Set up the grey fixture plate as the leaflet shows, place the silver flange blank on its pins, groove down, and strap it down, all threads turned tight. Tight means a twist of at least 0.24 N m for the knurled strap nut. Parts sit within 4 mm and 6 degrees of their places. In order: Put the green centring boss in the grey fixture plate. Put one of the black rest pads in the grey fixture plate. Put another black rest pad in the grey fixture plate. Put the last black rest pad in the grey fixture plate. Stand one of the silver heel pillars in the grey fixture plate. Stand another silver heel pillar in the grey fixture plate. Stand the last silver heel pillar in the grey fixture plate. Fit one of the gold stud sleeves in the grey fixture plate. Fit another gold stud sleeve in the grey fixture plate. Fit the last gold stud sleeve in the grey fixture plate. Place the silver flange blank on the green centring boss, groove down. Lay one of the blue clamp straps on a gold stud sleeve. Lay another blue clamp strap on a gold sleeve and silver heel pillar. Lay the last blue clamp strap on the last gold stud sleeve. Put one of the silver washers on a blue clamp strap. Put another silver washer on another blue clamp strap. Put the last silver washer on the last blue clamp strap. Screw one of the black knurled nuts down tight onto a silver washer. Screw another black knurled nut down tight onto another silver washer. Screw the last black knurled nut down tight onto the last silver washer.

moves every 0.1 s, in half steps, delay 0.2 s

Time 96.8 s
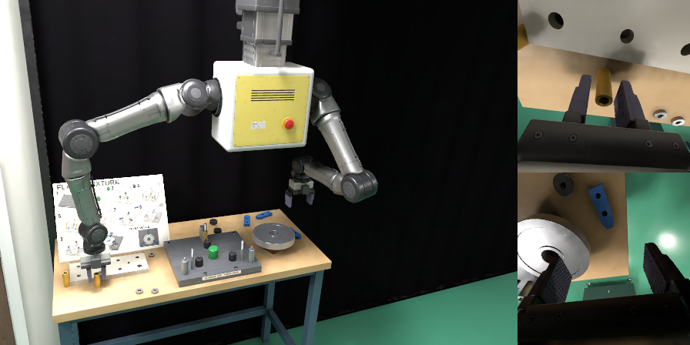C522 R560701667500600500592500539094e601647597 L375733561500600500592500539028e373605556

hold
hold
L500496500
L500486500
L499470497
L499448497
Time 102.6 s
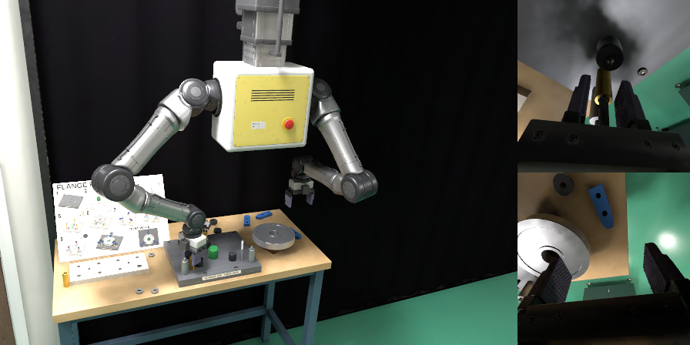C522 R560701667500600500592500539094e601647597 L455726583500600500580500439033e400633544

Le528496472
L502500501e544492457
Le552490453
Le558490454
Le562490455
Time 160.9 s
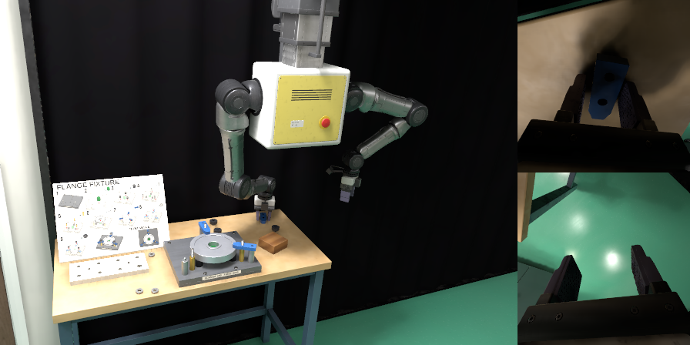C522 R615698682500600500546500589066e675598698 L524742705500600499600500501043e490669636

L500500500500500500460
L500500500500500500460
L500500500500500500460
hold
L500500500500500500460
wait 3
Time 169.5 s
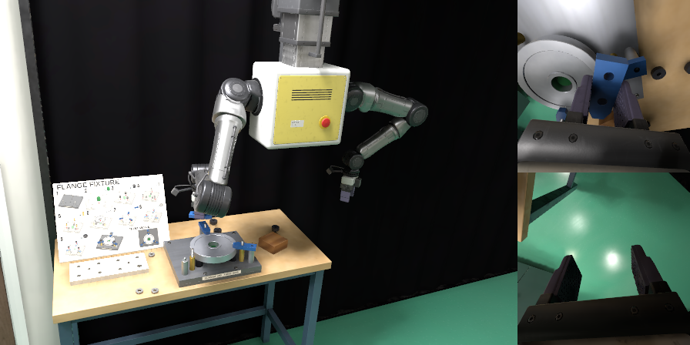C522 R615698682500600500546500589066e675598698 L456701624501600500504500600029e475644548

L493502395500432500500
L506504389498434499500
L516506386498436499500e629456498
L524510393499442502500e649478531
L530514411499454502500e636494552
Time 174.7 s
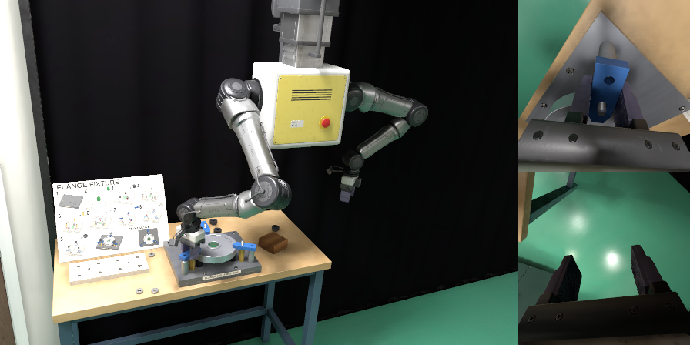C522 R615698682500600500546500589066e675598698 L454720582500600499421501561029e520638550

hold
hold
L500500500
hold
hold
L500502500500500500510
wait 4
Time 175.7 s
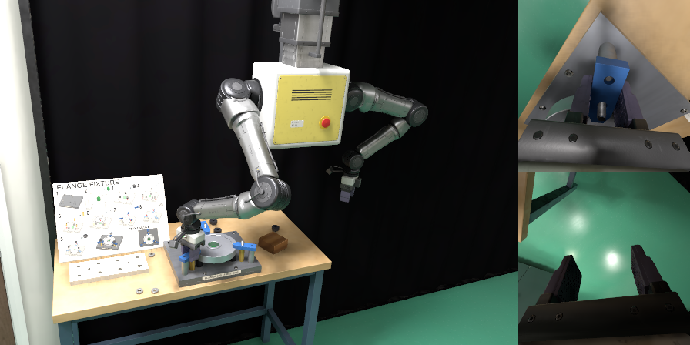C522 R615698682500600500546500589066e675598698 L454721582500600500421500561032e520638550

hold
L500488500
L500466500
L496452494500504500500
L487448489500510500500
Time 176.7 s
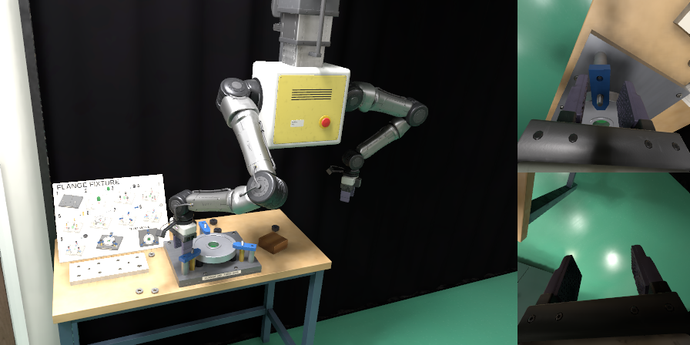C522 R615698682500600500546500589066e675598698 L446709575500600499438500579039e516633544

L425550437500566500500e435526501
L440572449500554500500e429518496
L458584465500538500500e437520504
L479580481500522500500
L494562493
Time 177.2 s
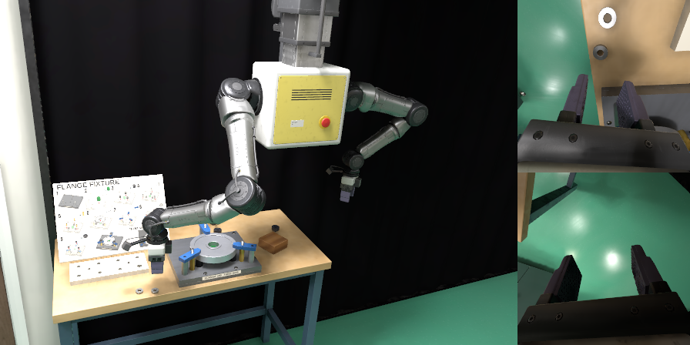C522 R615698682500600500546500589066e675598698 L427722559500600500489500599039e500638543

R500500500 L501538498
hold
hold
L500500500
hold
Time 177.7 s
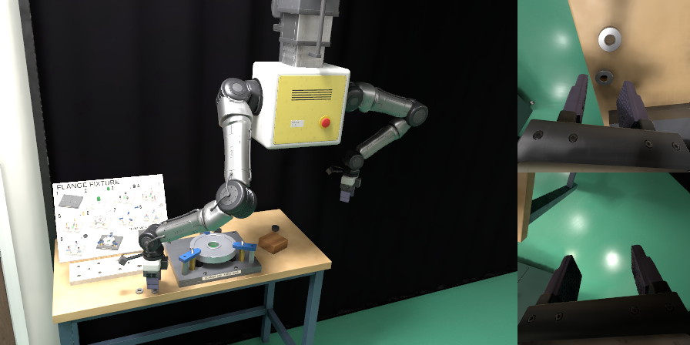C522 R615698682500600500546500589066e675599698 L426734558500600500495500600039e493643546

L502512501
L503530503
L503538503
L501534503
L500522500
hold
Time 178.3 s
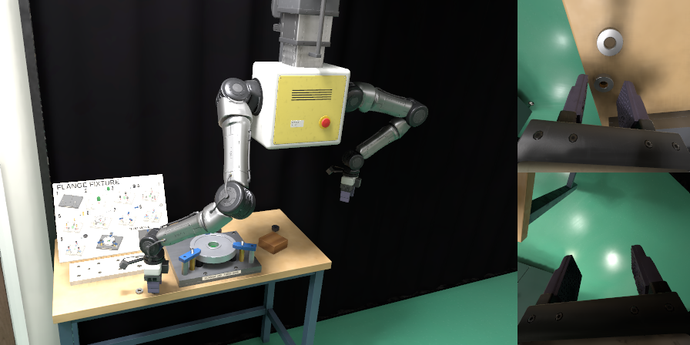C522 R615698682500600500546500589066e675599698 L426739558500600500495500600039e492645548

hold
hold
L501500498499500502460
hold
L500500500
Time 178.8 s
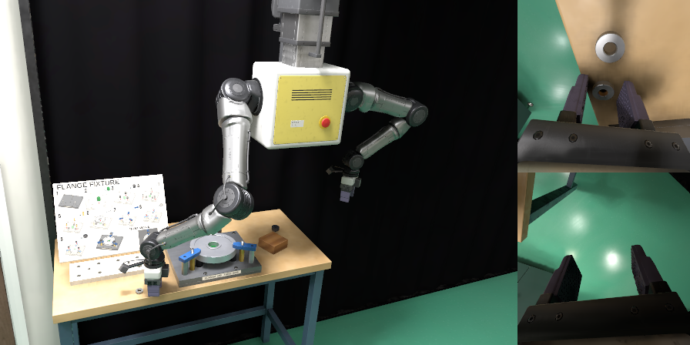C522 R615698682500600500546500589066e675599698 L426742558500600500495500600039e491647550

hold
hold
hold
hold
hold
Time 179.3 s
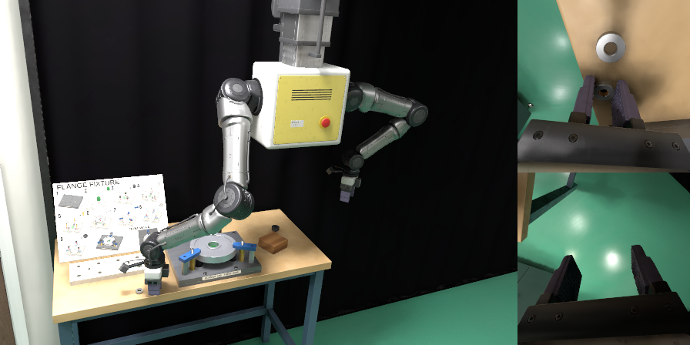C522 R615698682500600500546500589066e675599698 L426742558499600500495500600025e491647550

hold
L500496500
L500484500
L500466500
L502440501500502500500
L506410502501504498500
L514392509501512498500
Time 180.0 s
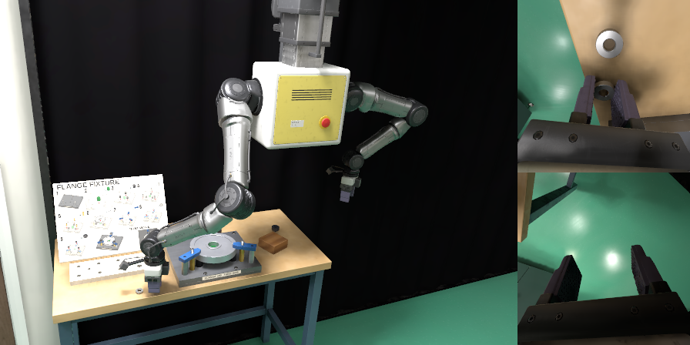C522 R615698682500600500546500589066e675599698 L426738558499600500495500600024e493645548

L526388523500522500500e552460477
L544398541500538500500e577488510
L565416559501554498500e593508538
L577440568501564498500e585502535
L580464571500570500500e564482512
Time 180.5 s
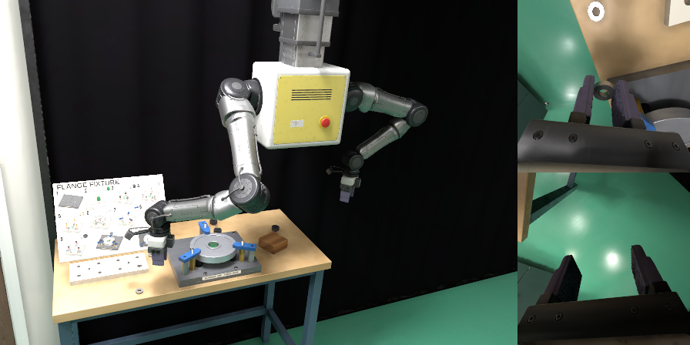C522 R615698682500600500546500589066e675599698 L432711563499600500512501599025e505635542

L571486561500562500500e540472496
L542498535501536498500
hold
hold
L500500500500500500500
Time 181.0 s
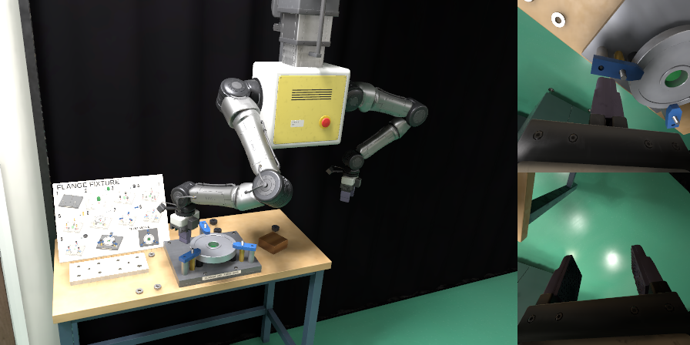C522 R615698682500600500546500589066e675598698 L449702578500600499560501580000e520632545

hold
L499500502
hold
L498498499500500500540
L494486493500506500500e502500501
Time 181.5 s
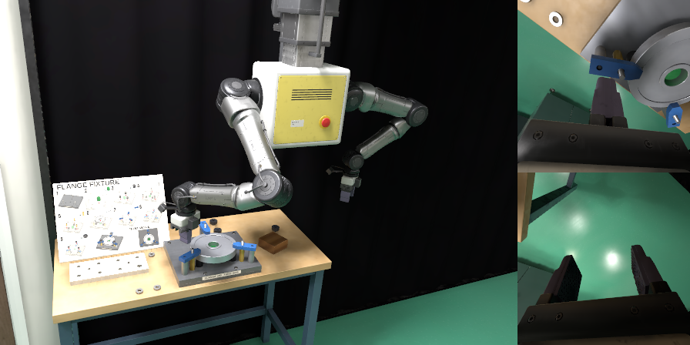C522 R615698682500600500546500589066e675599698 L449702579500600500560500580000e520632545

L483474487500512500500e500504504
L458480471500528500500e483516504
L434500454500544500500e462528505
L424534445500550500500e449540510
L427566449500548500500e437534504
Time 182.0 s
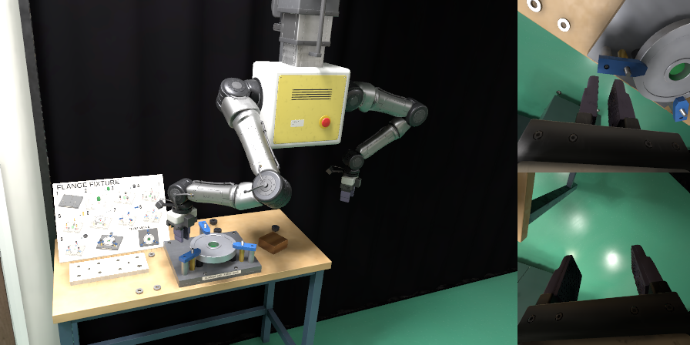C522 R615698682500600500546500589066e675598698 L445699575500600500569500573021e519633546

L444594462500538500500e435528501
L461606472500526500500e443528508
L478610485499516502500
L490604492497508501500
L497582497
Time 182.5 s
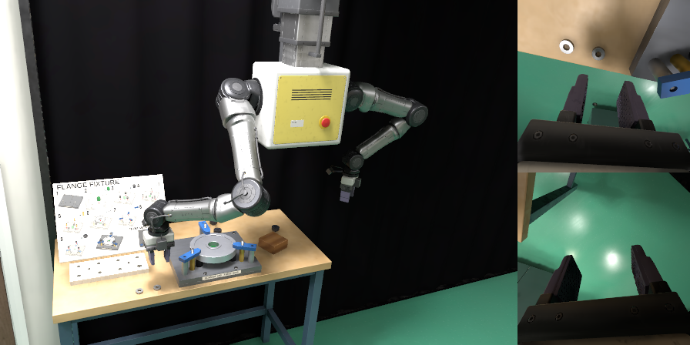C522 R615698682500600500546500589066e675599698 L428717564501600501591499542040e503642547

L498556499
L500528500
hold
hold
hold
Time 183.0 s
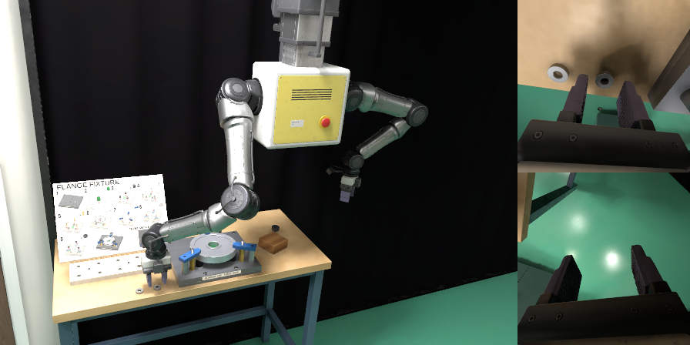C522 R615698682500600500546500589066e675599698 L427736563500600500592500539040e496648552

L502514501502500501500
L504528501
L502528501
L500520500
L500510500
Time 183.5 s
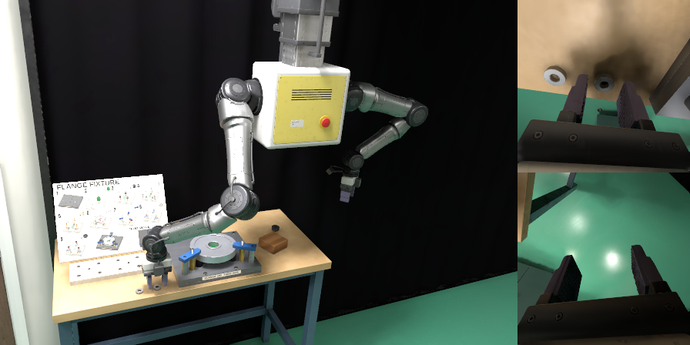C522 R615698682500600500546500589066e675599698 L427739563500600500592500539040e496649553

L500504500
hold
L500500500
L500500500500500500460
hold
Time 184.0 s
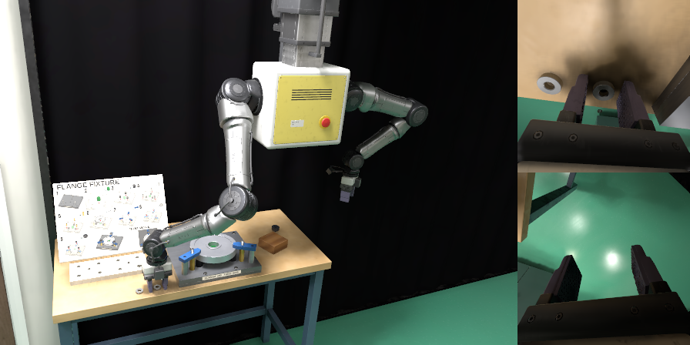C522 R615698682500600500546500589066e675599698 L427742563500600500592500539040e495650554

hold
hold
hold
hold
hold
L500496500
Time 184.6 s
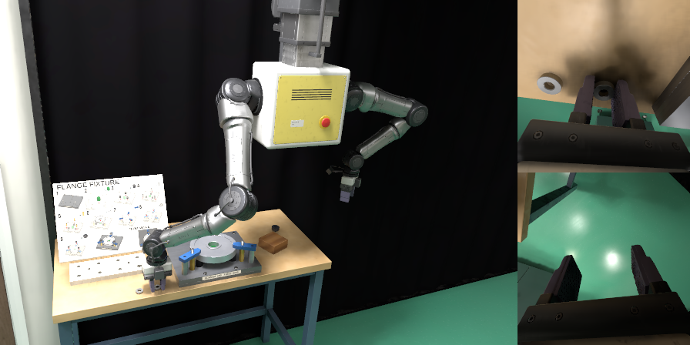C522 R615698682500600500546500589066e675599698 L427742563500600500592500539024e495650554

L500492500
L500478500
L500460500e517488489
L504432501e527478480
L510410508e534468472
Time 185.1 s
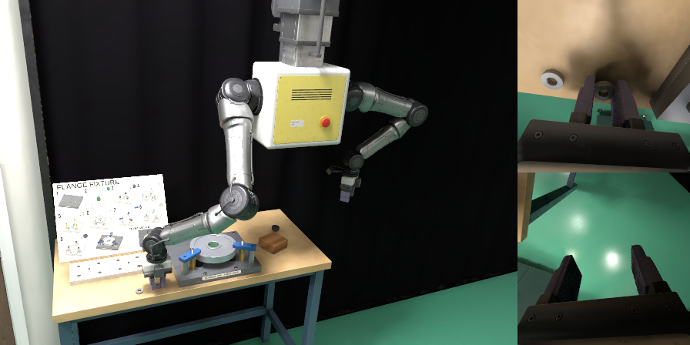C522 R615698682500600500546500589066e675599698 L427738563500600500592500539024e496649553

L518396513e539460470
L530394522e544460474
L547404535e554464482
L561420547e562470496
L576442559e570478512
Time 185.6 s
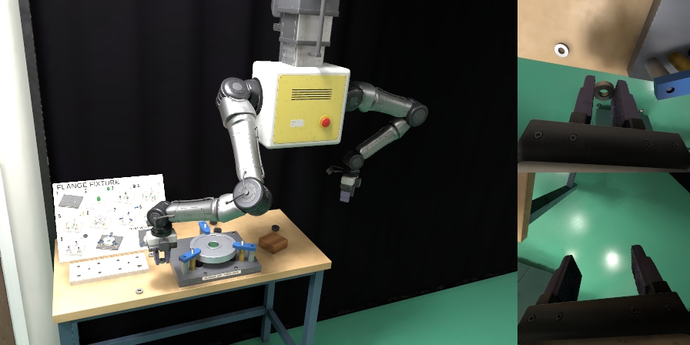C522 R615698682500600500546500589066e675598698 L432713566499600500592501539024e506641547

L583466564e574486524
L577492557e565494531
L561510547e542492518
L536524529e511490498
L515530512e496496494
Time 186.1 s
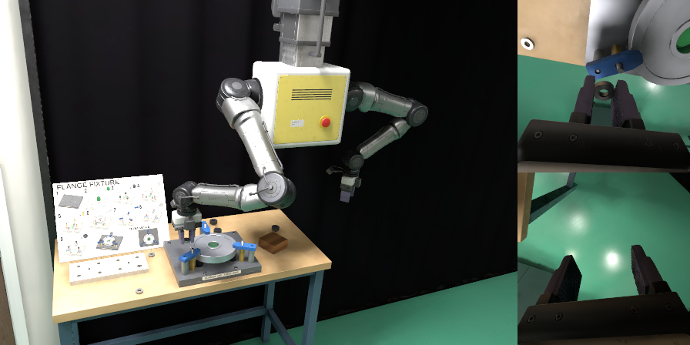C522 R615698682500600500546500589066e675599698 L452703581499600500592500539024e524636550

L503520503e494502498
Le497502501
hold
hold
L501510498
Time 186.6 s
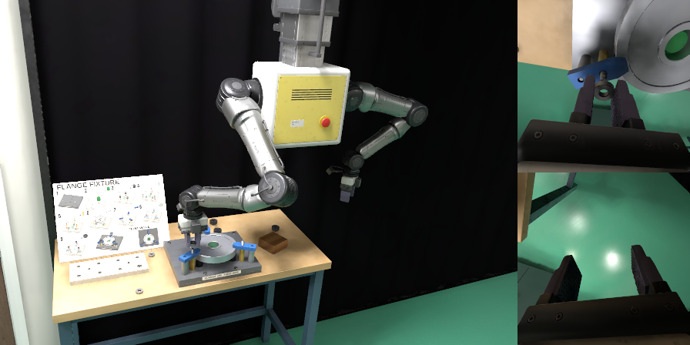C522 R615698682500600500546500589066e675599698 L455707584500600500592500539024e525635550

L501518498
L500518500
L500514500498500499500
L500516500
L501518498
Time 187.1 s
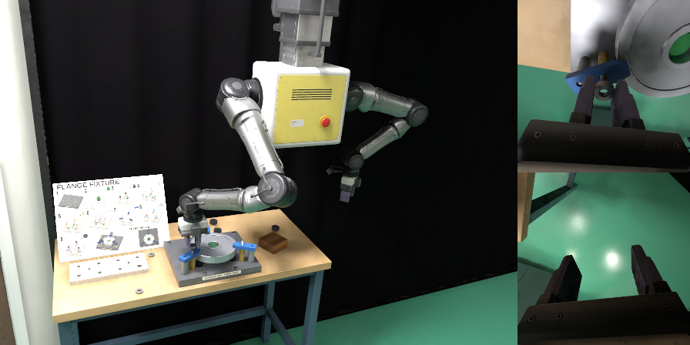C522 R615698682500600500546500589066e675599698 L455711584500600500592500539024e525636551

L500522500
L500522500
L500516500
hold
hold
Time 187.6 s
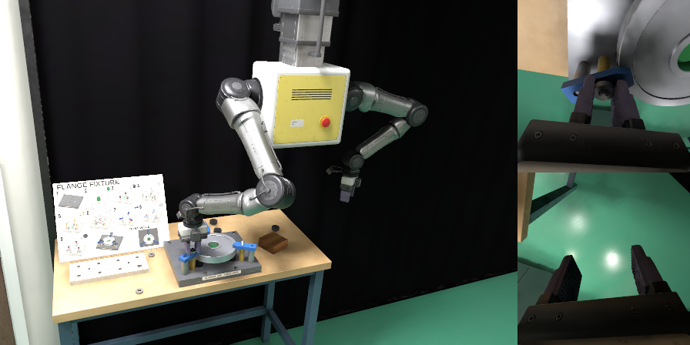C522 R615698682500600500546500589066e675599698 L455716584500600500592500539024e523638552

L500500500500500500516
hold
hold
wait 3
L500498500
L500482500
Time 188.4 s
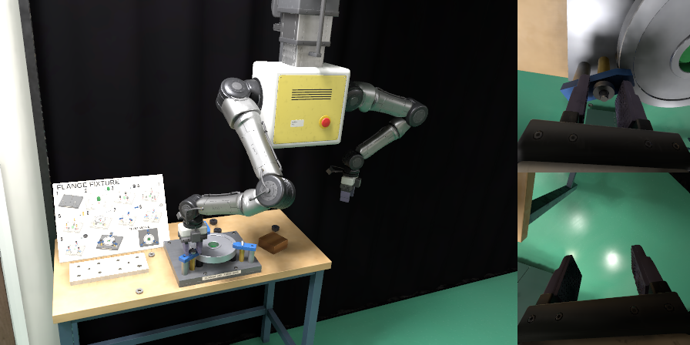C522 R615698682500600500546500589066e675599698 L455716584500600500592500539040e523638552

L499464497
L485458490e495488485
L465466478e476494480
L440480462e451498471
L419492448e431502467
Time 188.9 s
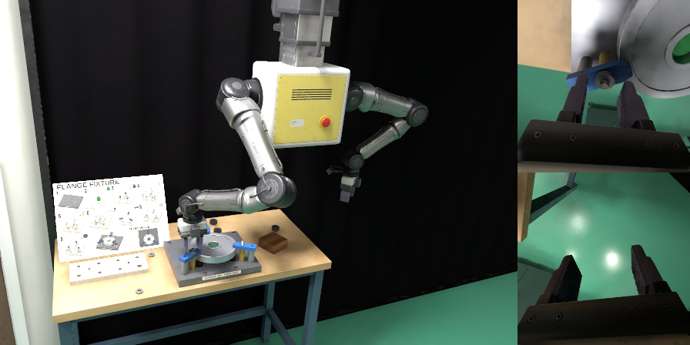C522 R615698682500600500546500589066e675599698 L454710583500600500592500539040e523636550

L407504441e421506472
L405514440e419508478
L409526442e420512486
L414540446e420516495
L422558451e425522506
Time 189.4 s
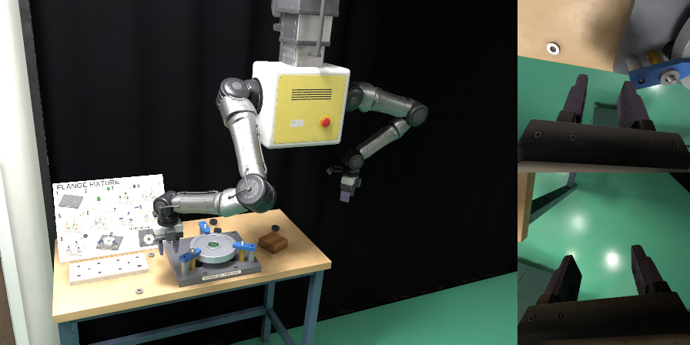C522 R615698682500600500546500589066e675598698 L433709569500600500592500539040e506636543

L435574458e432528517
L458582471e445532526
L476582484e460532532
L491566495e475528527
L500546500
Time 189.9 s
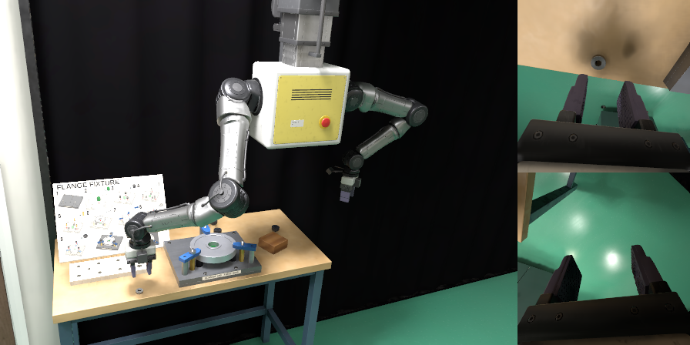C522 R615698682500600500546500589066e675598698 L414725557500600500592500539040e486643546

L503524499
hold
hold
hold
L502514501
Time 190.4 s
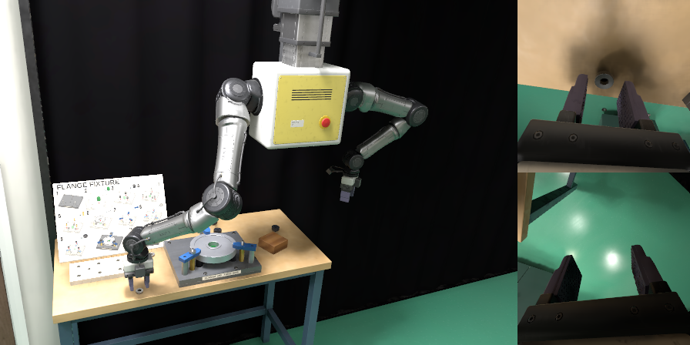C522 R615698682500600500546500589066e675599698 L413736557500600500592500539040e482647550

L502526501
L501526503
L499520502
L500512500
hold
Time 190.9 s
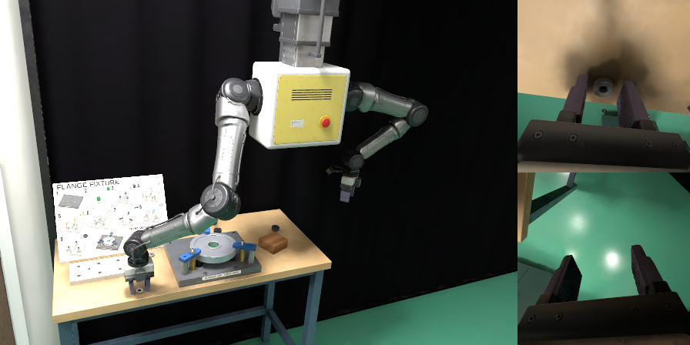C522 R615698682500600500546500589066e675599698 L413741557500600500592500539040e481649552

hold
L500498500500500500460
hold
hold
hold
hold
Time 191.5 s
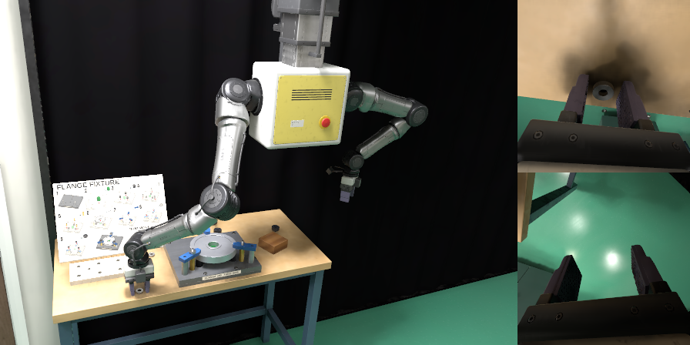C522 R615698682500600500546500589066e675599698 L413741557500600500592500539034e480649552

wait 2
L500498500
L500494500
L500476500
L501454503
L508426512
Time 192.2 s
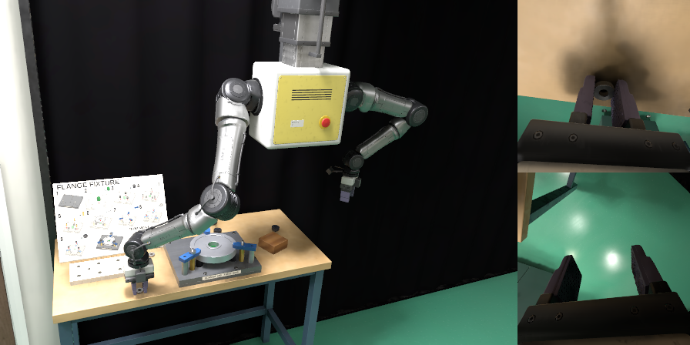C522 R615698682500600500546500589066e675599698 L413741557500600500592500539024e481649552

L518406526e542468469
L530402546e550472476
L542408565e551478485
L552424582e549490495
L559440591e547500507
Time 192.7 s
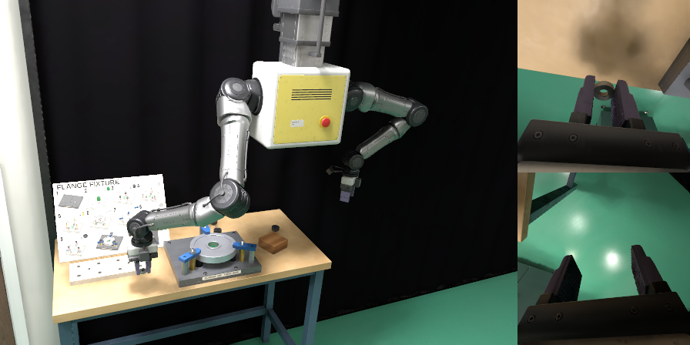C522 R615698682500600500546500589066e675598698 L417721562500600500592500539024e490642545

L563454599e545510517
L566464602e539518526
L566474607e538526536
L567482605e536528541
L566488607e533532549
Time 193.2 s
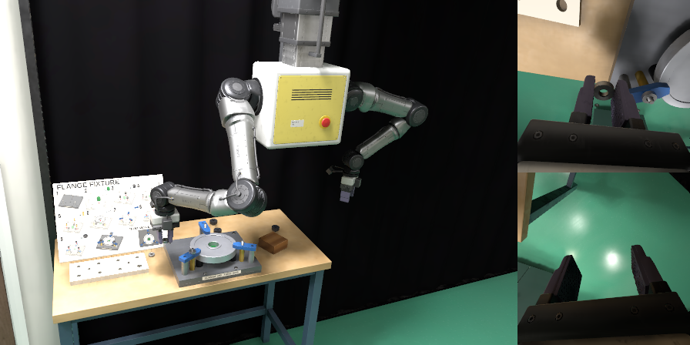C522 R615698682500600500546500589066e675599698 L432705586500600500592500539024e502642547

L566492607e533534553
L568496607e533534560
L567500605e532532562
L561508594e528528560
L551516579e524522554
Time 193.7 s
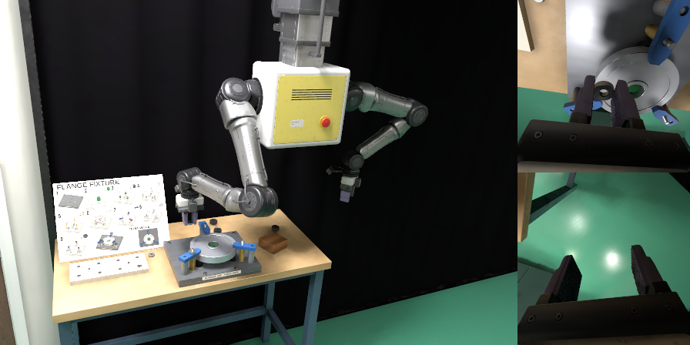C522 R615698682500600500546500589066e675599698 L450702615500600500592500539024e512651561

L532524551e516514536
L516528525e508506518
L504520506e502502505
hold
hold
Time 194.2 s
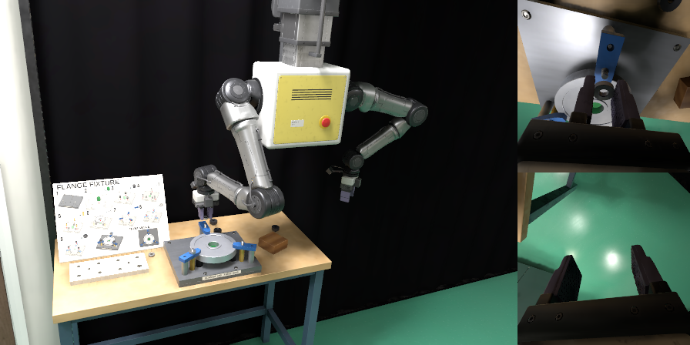C522 R615698682500600500546500589066e675599698 L462706632500600500592500539024e517656572

L500500500
L500502500
L499508502
L497516501
L498518499
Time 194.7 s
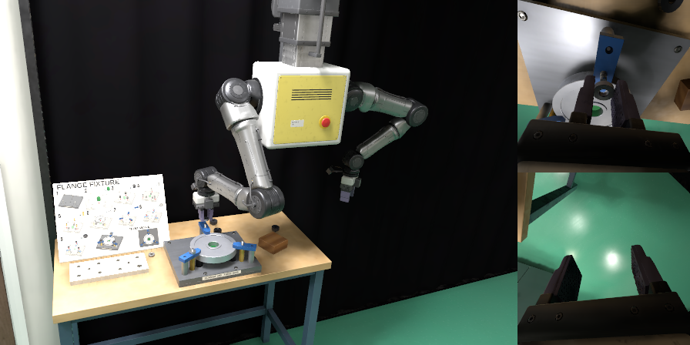C522 R615698682500600500546500589066e675599698 L462708633500600500592500539024e517656573

L500516500
L500516500
L500518500
L500522500
L500522500
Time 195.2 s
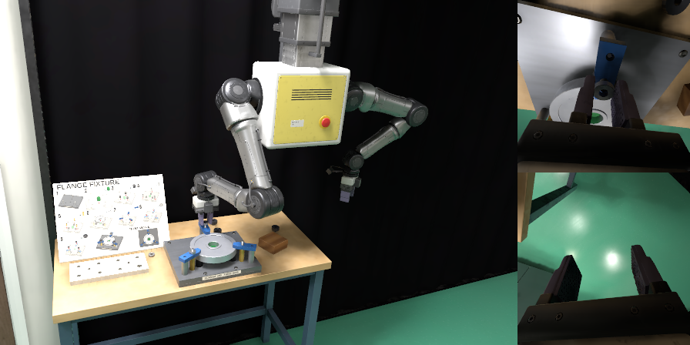C522 R615698682500600500546500589066e675599698 L462712633500600500592500539024e517656573

L500514500
hold
hold
L500502500500500500516
hold
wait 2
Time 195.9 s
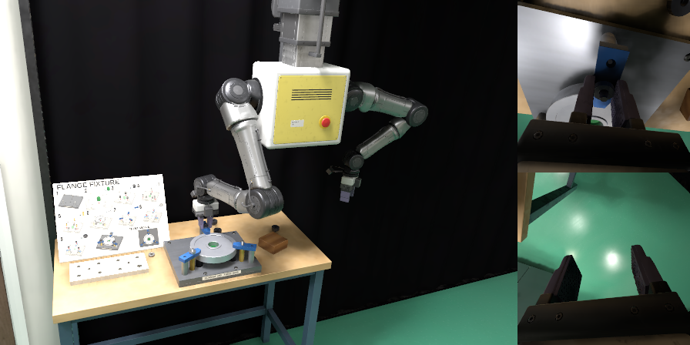C522 R615698682500600500546500589066e675599698 L462716633500600500592500539024e516657573

hold
hold
L500488500
L500468500500502500500
L487458495500510500500
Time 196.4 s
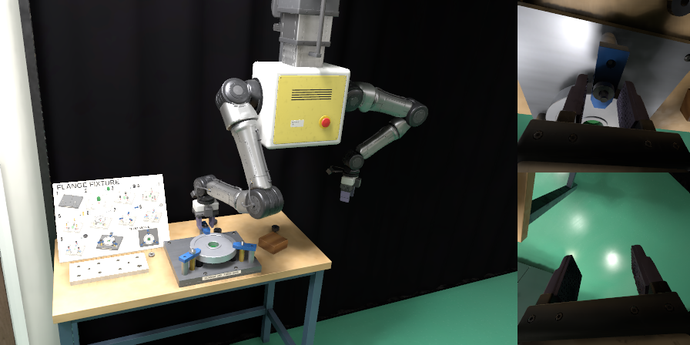C522 R615698682500600500546500589066e675599698 L462716633500600500592500539040e516657573

L466462487500522500500
L439474479500538500500
L419488471500556500500e394498451
L404500466500566500500e378490445
L398508463500568500500e372478447
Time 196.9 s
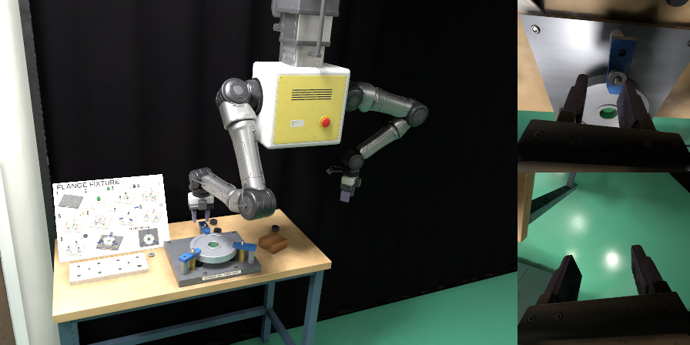C522 R615698682500600500546500589066e675599698 L455708630500600500597500523040e507657568

L398516463500570500500e375468452
L400524466500570500500e382462461
L402538465500566500500e390464473
L408556467500562500500e404470489
L425574473502552501500e427484506
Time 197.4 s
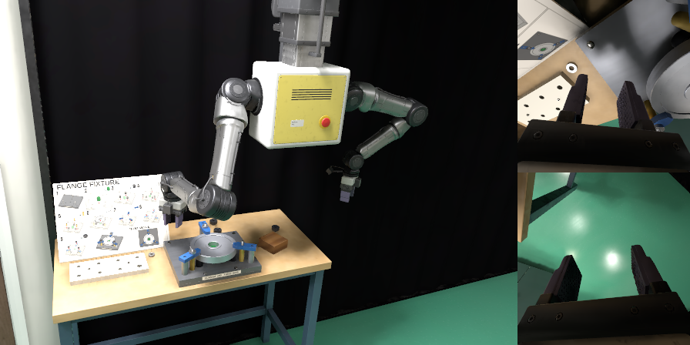C522 R615698682500600500546500589066e675598698 L428711621500600500592500460040e474650555

L449586483502536501500e453502523
L474580490500520500500e479514528
L491560496500508500500
L500536500
L502516501
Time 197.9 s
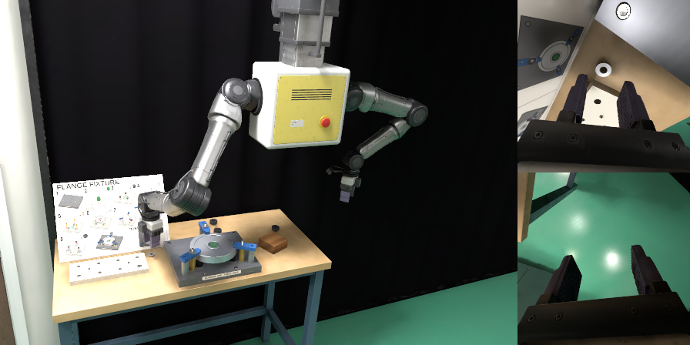C522 R615698682500600500546500589066e675599698 L411730615501600500568500427040e456648557

hold
hold
hold
Le474482490
Le444462485
Le430452486
